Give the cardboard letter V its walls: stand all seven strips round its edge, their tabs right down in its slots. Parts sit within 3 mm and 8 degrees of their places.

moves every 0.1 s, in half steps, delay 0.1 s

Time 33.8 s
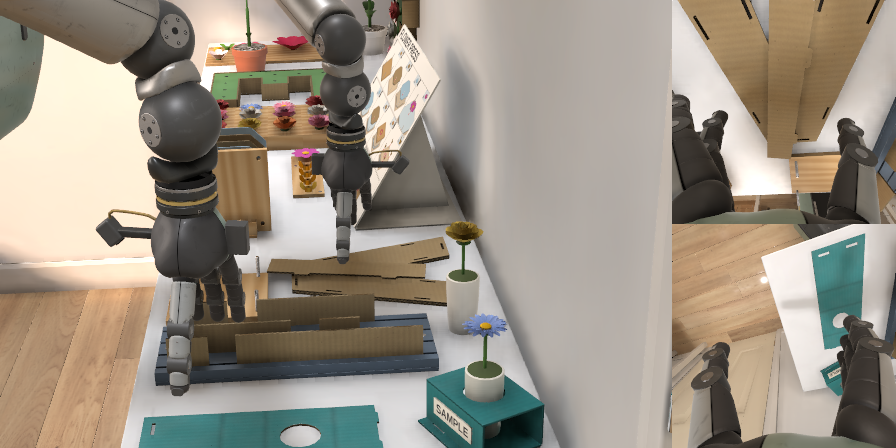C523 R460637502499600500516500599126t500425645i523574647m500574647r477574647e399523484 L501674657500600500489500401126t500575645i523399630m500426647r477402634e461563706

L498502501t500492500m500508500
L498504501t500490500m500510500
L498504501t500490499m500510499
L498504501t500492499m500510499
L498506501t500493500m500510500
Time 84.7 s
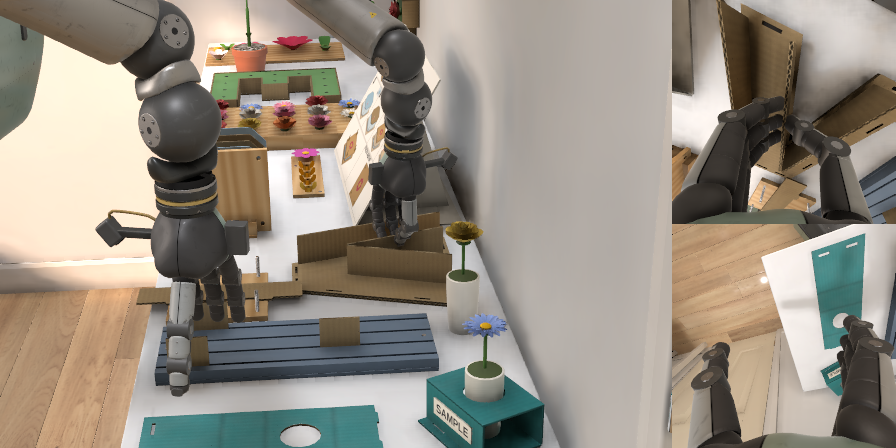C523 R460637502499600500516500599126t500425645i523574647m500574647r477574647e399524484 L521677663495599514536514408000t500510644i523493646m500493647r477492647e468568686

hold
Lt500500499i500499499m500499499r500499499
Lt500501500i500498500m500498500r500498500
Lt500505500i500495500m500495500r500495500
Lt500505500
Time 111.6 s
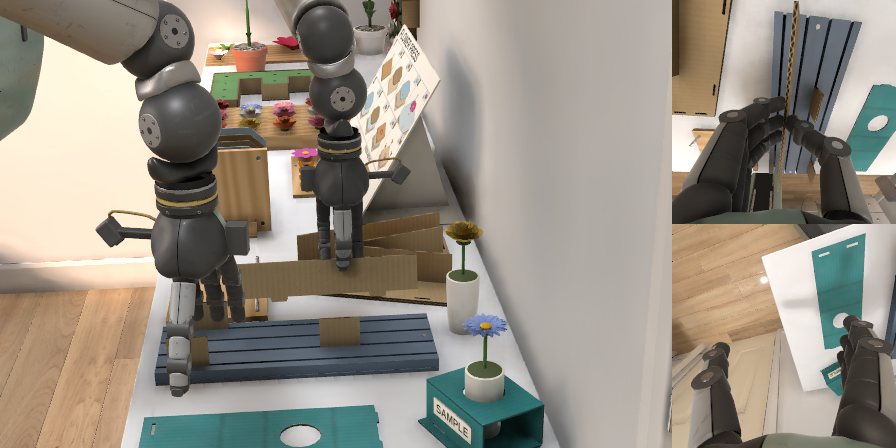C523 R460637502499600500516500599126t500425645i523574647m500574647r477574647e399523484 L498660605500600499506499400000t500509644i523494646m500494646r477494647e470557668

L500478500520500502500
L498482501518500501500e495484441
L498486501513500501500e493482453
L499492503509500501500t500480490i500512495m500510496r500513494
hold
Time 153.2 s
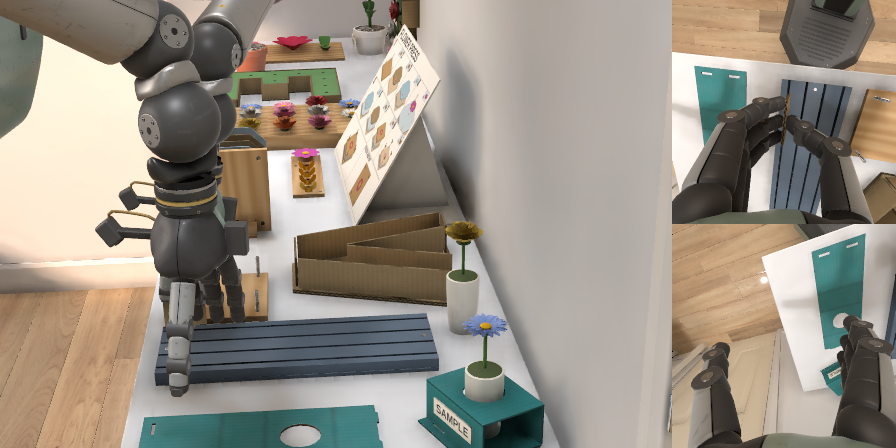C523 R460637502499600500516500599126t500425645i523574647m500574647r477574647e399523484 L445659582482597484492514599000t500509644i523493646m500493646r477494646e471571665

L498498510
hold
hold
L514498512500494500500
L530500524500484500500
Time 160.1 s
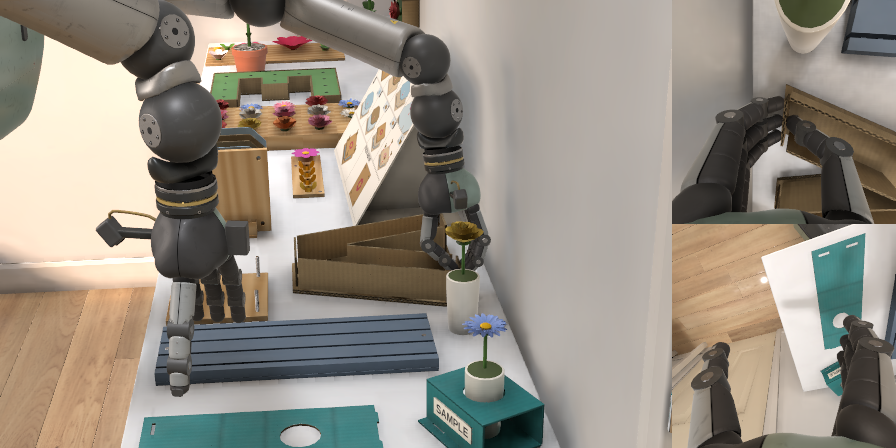C523 R460637502499600500516500599126t500425645i523574647m500574647r477574647e399523484 L542678635514597482401513494003t500512644i523491646m500491646r477492646e469583680

Lt500509500i500492500m500492500r500492500
Lt500506500r500493500
hold
hold
Lt500500501
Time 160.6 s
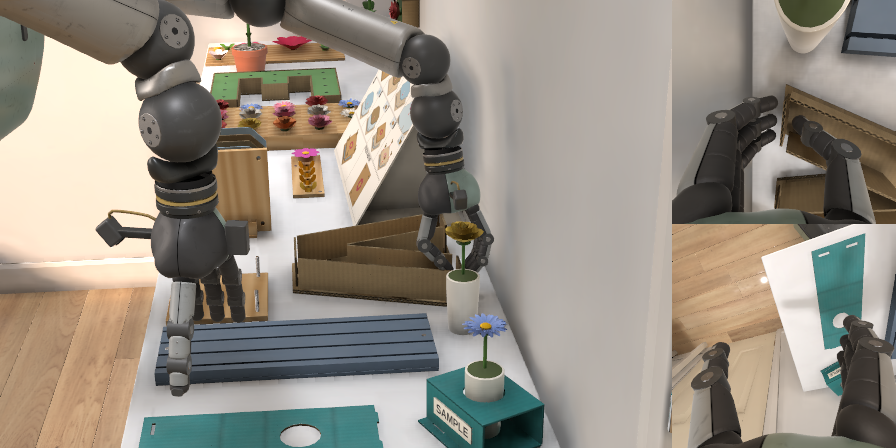C523 R460637502499600500516500599126t500425645i523574647m500574647r477574647e399523484 L542678635514597482401513494018t500519644i523483646m500484646r477483646e469583680

hold
L496494502
L496480502
L496460502
L488442498500502500500
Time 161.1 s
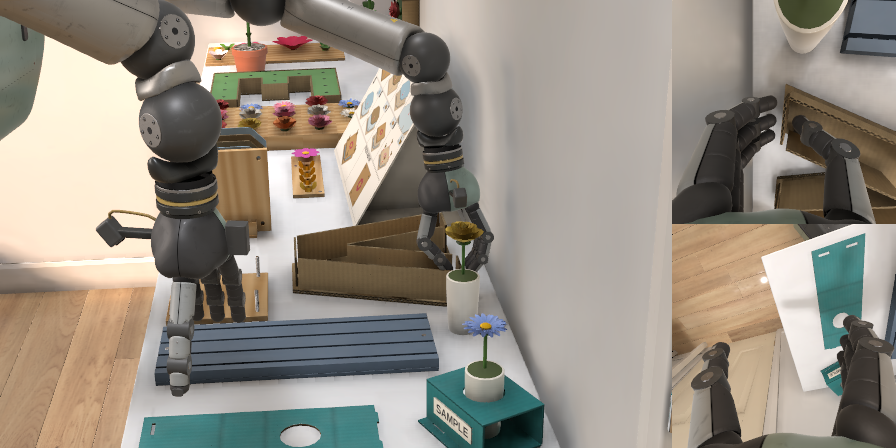C523 R460637502499600500516500599126t500425645i523574647m500574647r477574647e399523484 L542676635514597482401513494018t500519645i523483646m500483646r477483646e469581682

L475434493500506500500
L452432484500512500500
L429436476501518502500e493464540
L418442470499522503500e490466537
L412448468498522501500
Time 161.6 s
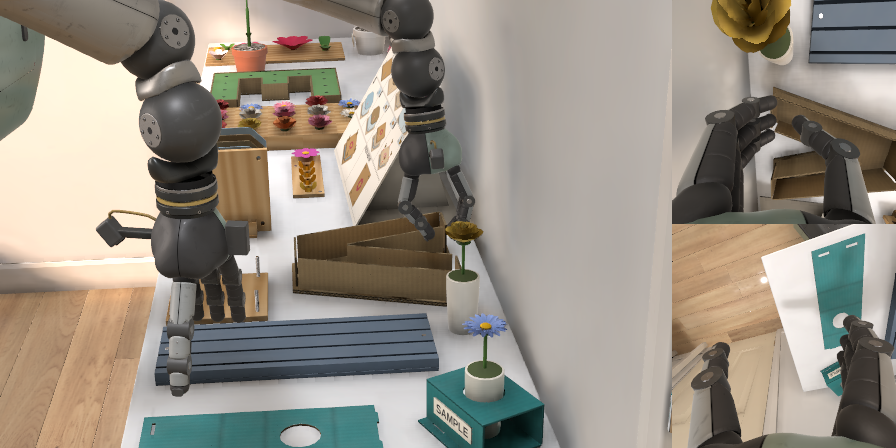C523 R460637502499600500516500599126t500425645i523574647m500574647r477574647e399524484 L533660631513597481401514502018t500519645i523483646m500483646r477483646e467573691

L409458465500524500500
L405470464501526502500
L405478464501528502500
L404486463499526503500e498486510
L406492464499526503500e499472503
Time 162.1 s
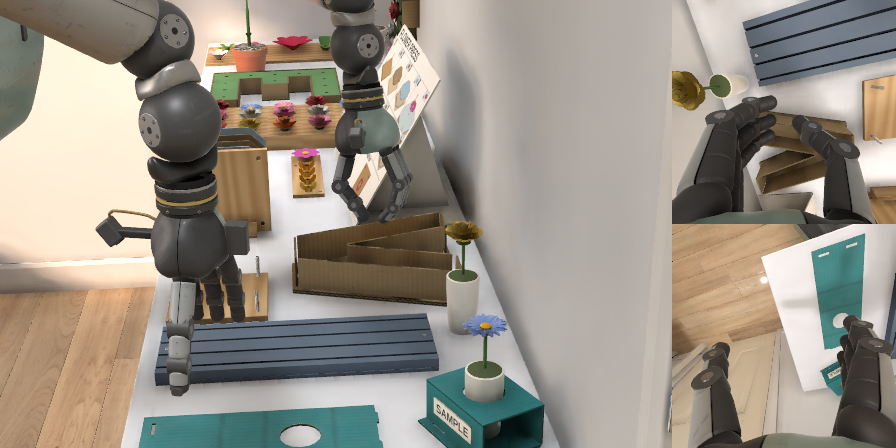C523 R460637502499600500516500599126t500425645i523574647m500574647r477574647e399524484 L505650620508597478405514528018t500519645i523483646m500483646r477483646e464568700

L413492469500524500500e500478496
L433494476500518500500
L454496483499512503500
L473498492
L488498498500502500500
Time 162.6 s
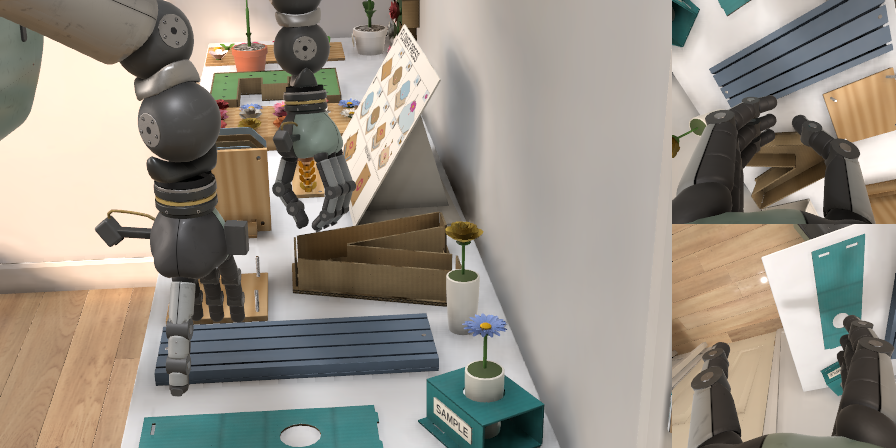C523 R460637502499600500516500599126t500425645i523574647m500574647r477574647e399524484 L488648613504597477411513543018t500519645i523483646m500483646r477483646e464565699

hold
L498498501
hold
hold
hold
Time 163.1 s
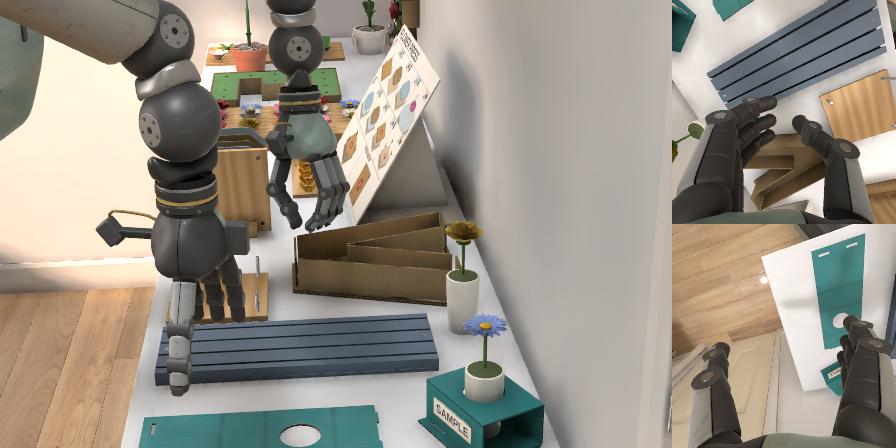C523 R460637502499600500516500599126t500425645i523574647m500574647r477574647e399524484 L486648613503597477411513544018t500519645i523483646m500483646r477483646e464565699

L500498500
hold
hold
L499500503
hold
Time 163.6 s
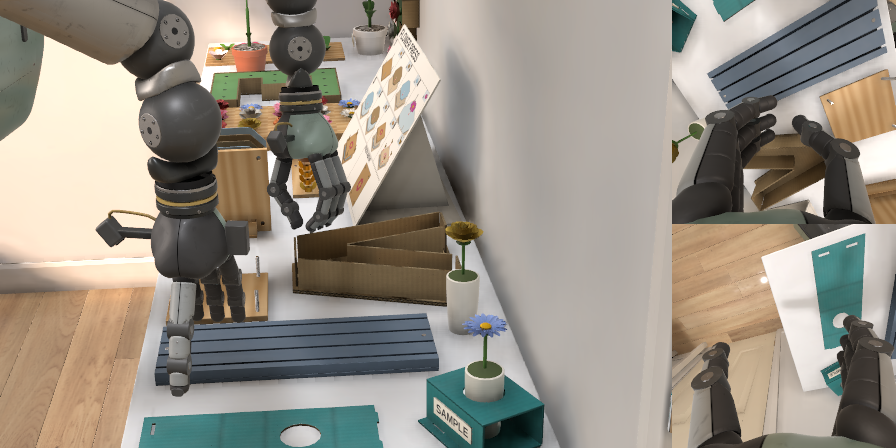C523 R460637502499600500516500599126t500425645i523574647m500574647r477574647e399524484 L487648613503597477411513544018t500519645i523483646m500483646r477483646e464565699

hold
hold
hold
hold
hold
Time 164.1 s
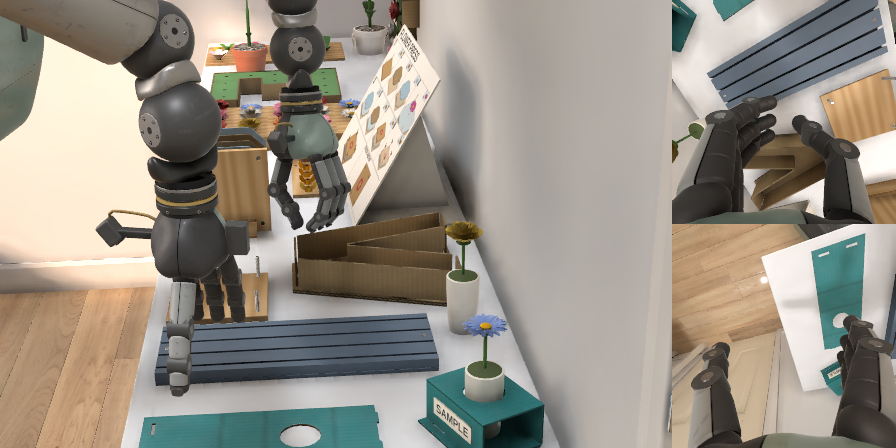C523 R460637502499600500516500599126t500425645i523574647m500574647r477574647e399524484 L487648613503597477411513544018t500519645i523483646m500483646r477483646e464565699

done
